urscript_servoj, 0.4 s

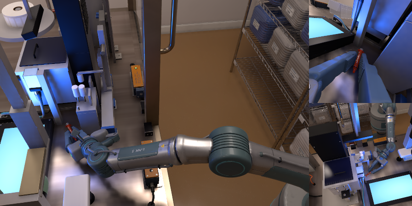R joints 15 66 49 -87 41 -75, 869 -396 19, 48 -80 -36, -86 -51 0, 12. Torso joints 79. Camera 660 264 848, -10 -67 -73, -99 14 0
servoj([0.2661, 1.1503, 0.8604, -1.5199, 0.7080, -1.3071])
rq_move(221)
set_torso([0.079])

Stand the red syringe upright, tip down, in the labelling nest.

servoj([0.2660, 1.1493, 0.8599, -1.5138, 0.7079, -1.3132])
rq_move(236)
